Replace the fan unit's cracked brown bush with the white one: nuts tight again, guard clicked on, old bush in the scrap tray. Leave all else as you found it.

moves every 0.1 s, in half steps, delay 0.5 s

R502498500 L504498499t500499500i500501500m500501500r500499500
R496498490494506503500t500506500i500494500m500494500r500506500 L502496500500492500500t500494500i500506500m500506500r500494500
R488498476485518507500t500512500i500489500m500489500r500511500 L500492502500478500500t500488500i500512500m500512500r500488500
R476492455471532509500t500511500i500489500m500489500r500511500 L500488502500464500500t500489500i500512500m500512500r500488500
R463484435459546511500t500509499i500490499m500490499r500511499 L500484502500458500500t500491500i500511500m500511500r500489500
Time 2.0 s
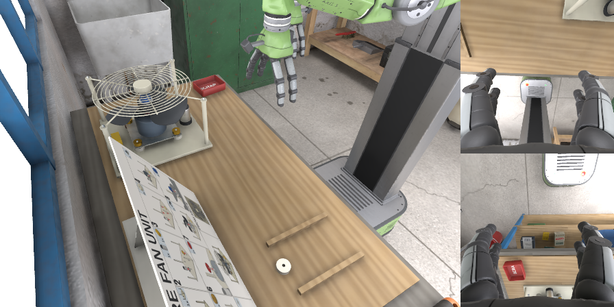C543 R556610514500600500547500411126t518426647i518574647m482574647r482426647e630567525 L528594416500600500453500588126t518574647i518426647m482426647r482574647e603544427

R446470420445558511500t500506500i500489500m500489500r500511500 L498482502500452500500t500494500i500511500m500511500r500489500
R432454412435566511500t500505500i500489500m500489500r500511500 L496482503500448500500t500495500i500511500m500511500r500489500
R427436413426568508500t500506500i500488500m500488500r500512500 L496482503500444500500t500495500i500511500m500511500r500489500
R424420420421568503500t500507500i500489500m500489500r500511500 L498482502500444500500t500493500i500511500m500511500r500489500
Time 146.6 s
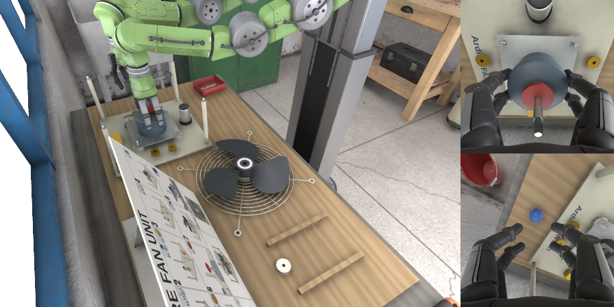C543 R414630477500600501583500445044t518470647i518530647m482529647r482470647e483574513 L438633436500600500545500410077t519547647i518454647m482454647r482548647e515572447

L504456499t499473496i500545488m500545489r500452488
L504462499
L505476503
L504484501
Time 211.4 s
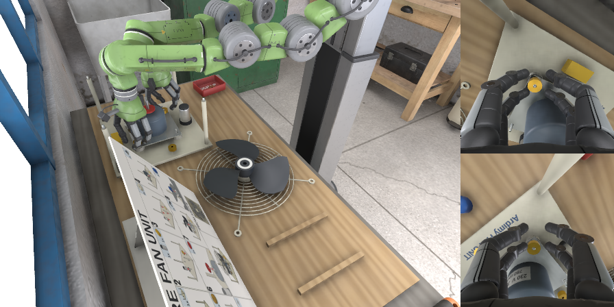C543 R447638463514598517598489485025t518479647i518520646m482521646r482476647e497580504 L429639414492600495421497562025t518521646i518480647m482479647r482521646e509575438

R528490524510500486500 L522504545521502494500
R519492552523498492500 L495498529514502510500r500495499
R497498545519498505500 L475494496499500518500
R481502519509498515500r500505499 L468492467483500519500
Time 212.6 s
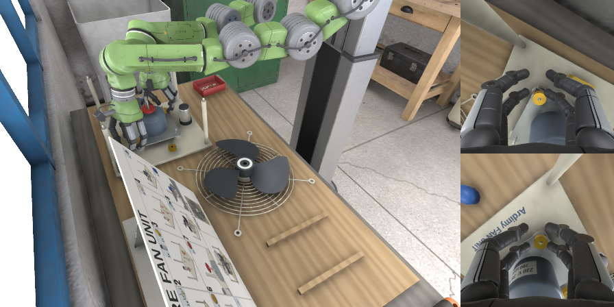C543 R444639458507599509599495487025t518479647i518520646m482523647r482479647e497583504 L428638408491598483421503561025t518521646i518480647m482479647r482521646e509575438

R476506480490500516500 L487494460479500506500r500501500
R486506454477500508500 L512498476484500490500r500501500
R509498460479500495500 L534502509501500482500
R526492486491502485500m500495499 L539502536515500483500
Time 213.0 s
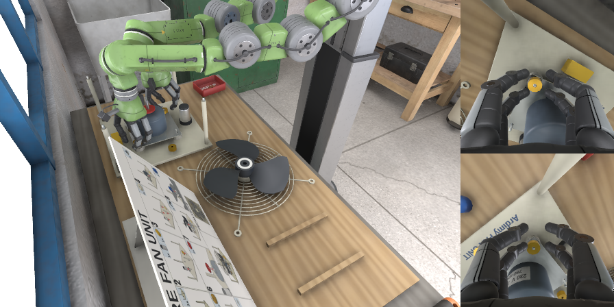C543 R447638462514598515598488486025t518479647i518520646m482521647r482475648e497580504 L430639415494600495421498561025t518521646i518480647m482479647r482521646e509575438

R528490524510502484500 L519502543521500494500
R517492552521500492500 L495498529516500510500r500494499
R498498547519498505500m500501500 L473494496499500518500r500497500
R481504521509498515500m500501500 L470494468483500517500r500499500
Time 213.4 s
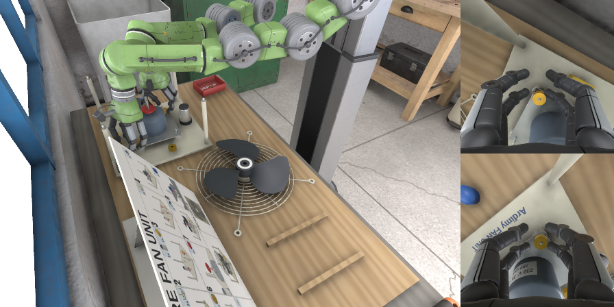C543 R444639458507599509599495487025t518479647i518520646m482523647r482479647e497583504 L428638408491598484421503562025t518521646i518480647m482479647r482521647e509575438

R476504480490498516500 L487492462479500506500
R486506454477500508500 L512498474485500492500
R508500460479502495500m500498500 L532502507501500484500
R526494486491502485500m500495499 L539502536515500481500
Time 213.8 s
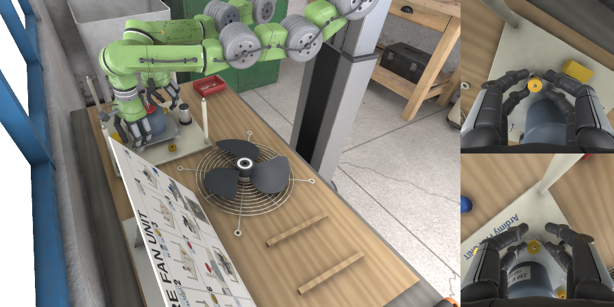C543 R447638463514598516598488485025t518479647i518520646m482520647r482476647e497580504 L429639414492600495421497562025t518521646i518480647m482479647r482521647e509575438

R528490524510500486500 L522502545521500492500
R518490550523498492500t500499500i500502500m500501500r500498500 L495498531516500510500r500494499
R503500530517498503500 L473494496499500518500r500498499
R491506495504500513500 L468494469485500519500t500502500i500498500m500498500r500501500
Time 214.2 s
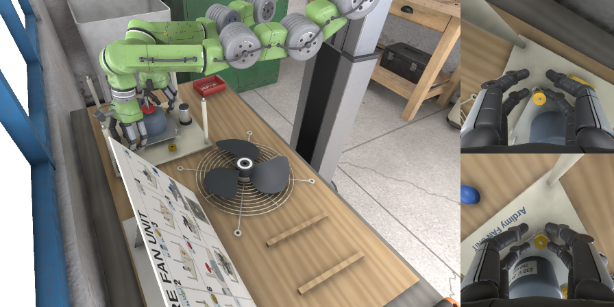C543 R444639458507599509599495486025t518479647i518520646m482524647r482479647e497584504 L428638408491598484421503562025t518521646i518480647m482479647r482521647e509576438

R491506485498500512500r500503499 L490496475485500509500
L516504499493500495500m500503499
R500500502r500501500 L520504509
L512500508
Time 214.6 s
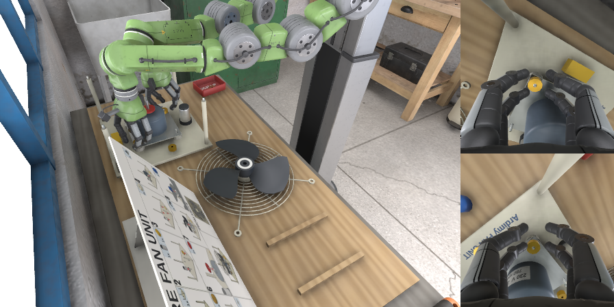C543 R447638463514598516598488486027t518478647i518521646m482521647r482475647e497581504 L429639415492600495421497562025t518521646i518480647m482479647r482521647e509576438

hold
hold
hold
hold
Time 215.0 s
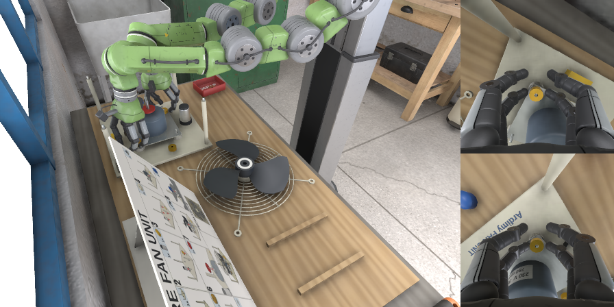C543 R446639461508598516599494486028t518478647i518522647m482522647r482478646e498582503 L427639411488599487421499562028t518522646i518478647m482477647r482522647e510578438

R500500502
L504500501
hold
hold
hold
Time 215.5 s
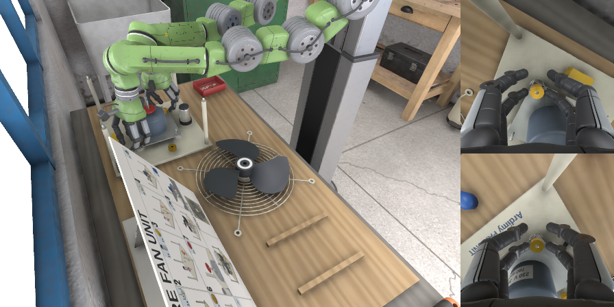C543 R446639461508598516599495486028t518478647i518522647m482522647r482478647e498582503 L429639411489599487421500562029t518523646i518478647m482477647r482522647e511578439

hold
R496498511t500501500i500498500m500499500r500501500 L496496490496500501500t500499500i500503499m500503499r500497499
R490496516 L491494481494500501500t500494498i500510497m500510497r500490497
R489498496490500504500 L495492481494500499500t500498500i500504499m500503499r500496499
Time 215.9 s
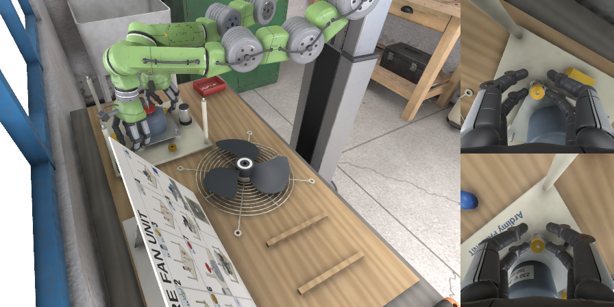C543 R445639461508598516599494486028t518478647i518522647m482522647r482478647e498582503 L429639411489599487421500562029t518523646i518478647m482477647r482522647e511579439

R493500471483500505500m500497499 L508494488495500495500t500494498i500509497m500509497r500490497
R510496472485500494500m500494499 L525498514504500489500t500502501i500495501m500496501r500504501
R525492492493502485500 L535500539518500485500m500496502
R529490526510502484500m500498500 L522504545521500494500i500494502
R519492552523500492500 L495498529515500508500m500497501
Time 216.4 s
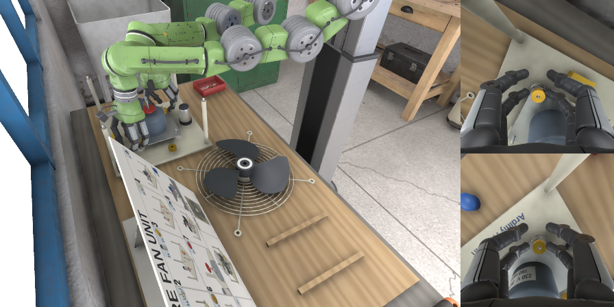C543 R444639462508598516599494486026t518479647i518521647m482523647r482479647e497582504 L427639409489598485421501562024t518521646i518481646m482480646r482520646e509577438

R497498545521498505500m500501500 L473494496499500518500r500498500
R479506520509498515500r500505499e502500500 L468494467483500519500
R476506480490498516500 L487496462479500506500
R488504453477500508500r500501500 L512498476484500490500m500504499
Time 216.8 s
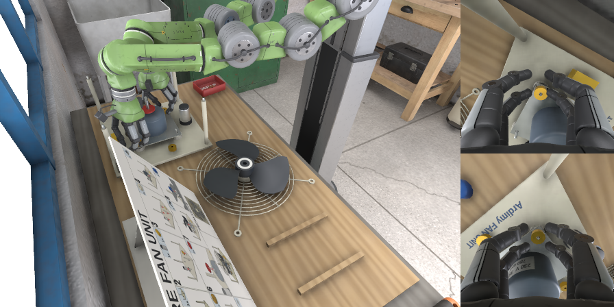C543 R445638457511599507598490486025t518479647i518520646m482520647r482479647e497583504 L430639411496599489421504562021t518520646i518482645m482482646r482525647e509575438

R509498460479502495500 L534500509501500482500
R524492486491502485500m500494499 L539500536517500483500
R526490524510500486500m500498500 L520502545521500494500r500496499
R517492552523498492500m500499500 L495500531516500510500
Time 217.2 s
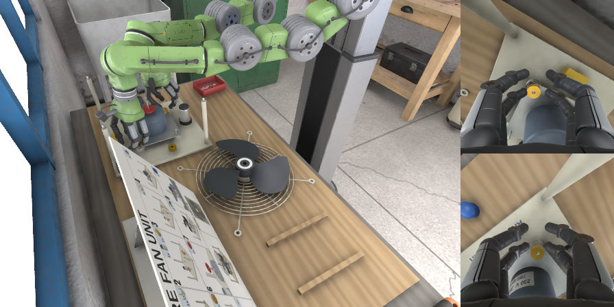C543 R446638465511598518599491485025t518479647i518520646m482520647r482478647e497581504 L427639412488599492421496562025t518521646i518480646m482476647r482522647e509577438

R497500545519498505500 L473494496499500518500
R481504519509498515500 L470494466483500519500
R478506479490500516500 L487494462479500506500
R488504453477500508500 L514498475484500490500m500505499
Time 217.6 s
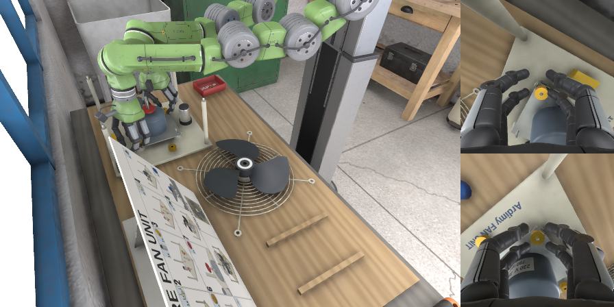C543 R445639457512599507598490486025t518479647i518520646m482521647r482479647e497582504 L430639411496599489421504562025t518521646i518480646m482479646r482526648e508575438

R508498460479502495500 L534500509501500482500m500501500
R524494486491502485500 L536502534515498483500t500502500i500498500m500499500r500502500
R526490524510500484500 L517504528510500496500m500498500
R519492552523498492500 L495502505498496512500t500501500r500496498
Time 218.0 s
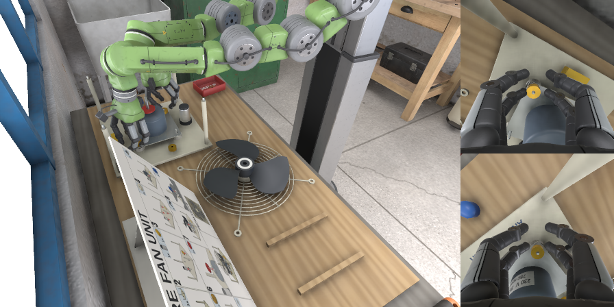C543 R445638465509598518599493486025t518479647i518520646m482521647r482479647e497581504 L426638411487599489421496562025t518521646i518480646m482476647r482521647e509578438

R497498545519498507500 L493498495494464513500r500498499
R481504519509498515500 L505498495497428505500r500499500
R477504482490500514500 L510498498498410500500
R488504455477500508500 L512500498498408498500t500498500i500502500m500502500r500498500
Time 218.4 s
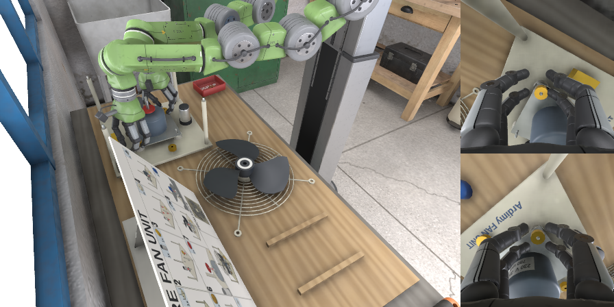C543 R444639457510599507599492486025t518479647i518520646m482522647r482479647e497583504 L429638410495599486421504562025t518521646i518480646m482480646r482526648e508575438

R509500460479502495500 L514500500500408500500t500495500i500505500m500505500r500495500
R526496484491502485500m500494499 L514498502500412500500
R526492524510500486500m500498499 L512498502500444500500t500496500i500505500m500505500r500495500
R516492548523498492500t500499500i500502500m500501500r500499500 L509496505500478500500i500502500m500501500r500498500
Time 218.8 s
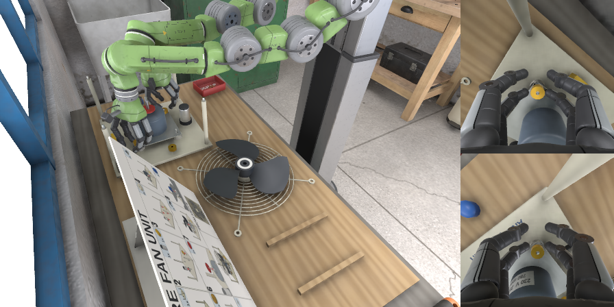C543 R446638464511598518599492486025t518479647i518520646m482521647r482479647e497581504 L429639411492599486412500547028t518522646i518478646m482478646r482522646e509578439

R503500530517500503500m500502500 Lt500494498i500509497m500511496r500491497
R491506497504494513500 L503496504498508500500t500486494i500521491m500523490r500478490
R488506488498472512500 L498496502500550500500t500478488i500531482m500535481r500466481
R491502493499448504500t500504500i500497500m500497500r500504500 L492496501500594500500t500483490i500525485m500535481r500466481
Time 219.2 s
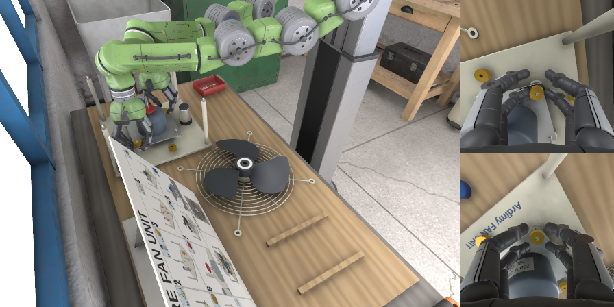C543 R445639457510599507599491486025t518479647i518520646m482522647r482479647e497583504 L432640410503599484402500483023t518519646i518480646m482480647r482520647e505573439

R494500499498436500500t500506500i500495500m500495500r500506500 L490496504500618502500t500490495i500514492m500530485r500471485
R494498501498438500500t500506500m500495500 L489496508500622502500t500498499i500504498m500520491r500480491
R498498502500460502500t500504500i500495500m500498500r500505500e502502500 L491496510500622500500t500505501i500495502m500510496r500490496e517504495
R501498504500484502500t500503499i500496499m500495498r500505498 L494496511500616500500t500510503i500488505m500503499r500497499
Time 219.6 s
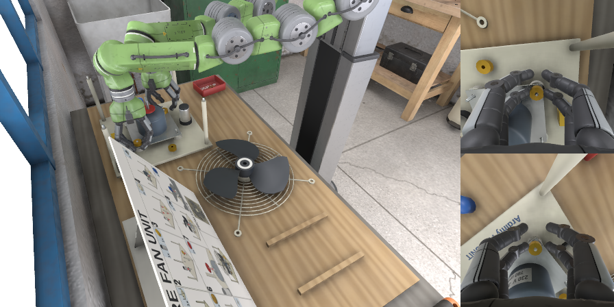C543 R447638462512598517599491486028t518478647i518522647m482522647r482477647e497581503 L432640410506599485406500466011t518514645i518487645m482481646r482517647e504573439

R503498504t500508496i500488495m500485494r500515494 L497496509500574500500
R505498503500508500500t500513493i500481491m500477490r500523489 L503498506500530500500t500502501i500497501m500509497r500489496
R509498505500550500500 Lt500500501i500499500m500506498r500492497
R513496504500594500500t500507497m500478490r500523489 Lt500504501i500495501m500500499r500498499
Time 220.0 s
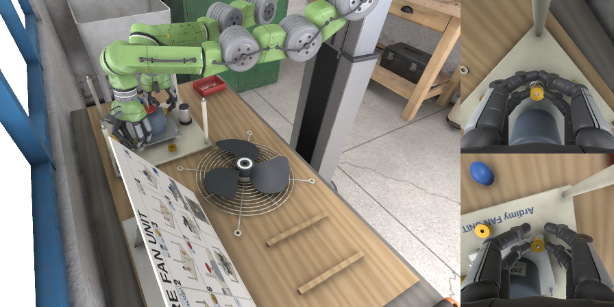C543 R443639460501598518596494527019t518483647i518518647m482520647r482481647e499581503 L429640411493599485409500541000t518507642i518496641m482483646r482517646e509578439

R517496503500616500500t500499501i500501501m500487495r500514495 Lt500508502i500490502m500496501r500502500
R516496499500622500500t500493503i500509504m500496499r500505499 Lt500507501m500495501r500503500
R515496495498624500500i500510504 Lt500503501
R515496495500614500500t500498501i500504501m500491497r500508497 Lm500498500
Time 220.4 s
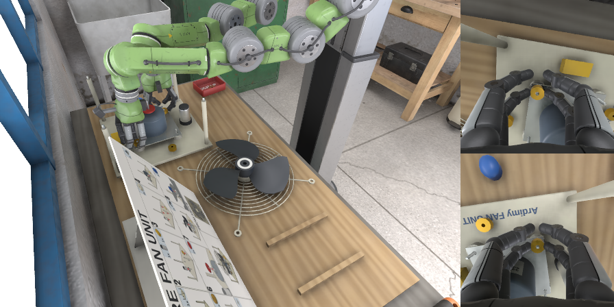C543 R443639461500598518594494532000t518492643i518507642m482518646r482483647e500582503 L428639412486599490444501583014t518516645i518486645m482482646r482519647e511578438

R512498498500574500500t500507497i500492496m500482493r500517493
Rt500510496i500486494m500478491r500521491 L503498504
Rt500503498i500493497m500485494r500515494
Rt500491502i500508503m500496498r500504498
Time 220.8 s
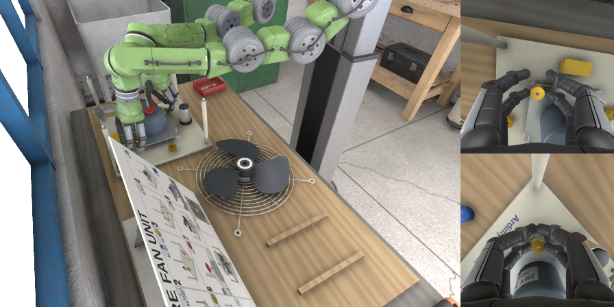C543 R446639460512598513591495458000t518491644i518507643m482519647r482483646e497584503 L428639412486599490444500583026t518522647i518480646m482479646r482521647e512579438

Rt500485504i500516505m500503500r500496500
Ri500516504m500504500r500495500
Rm500504500r500495500
hold
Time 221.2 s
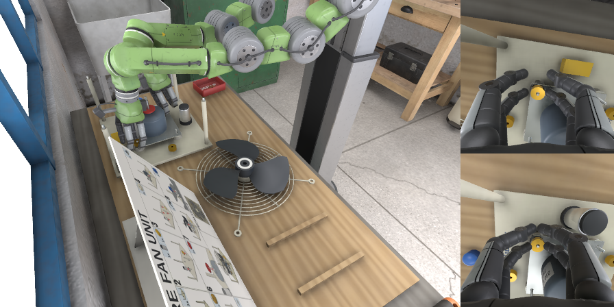C543 R448639459517598505556495417000t518493643i518506642m482518646r482483646e496588505 L428639412486599490444500583028t518522647i518478646m482478647r482523647e511578438

Rm500501500r500499500
hold
hold
hold
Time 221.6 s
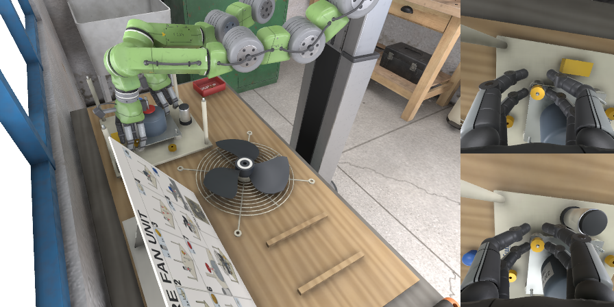C543 R448639459517598505556495417022t518480646i518518646m482520646r482480646e496588505 L428639412486599490444500583028t518522647i518478646m482478647r482523647e511578438

hold
L505496503
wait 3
R501498506500476500500 L504498499500474500500
R499498508500448500500t500503499i500498500m500498500r500502500 L508498497500448500500t500496500i500502500m500503500r500497500
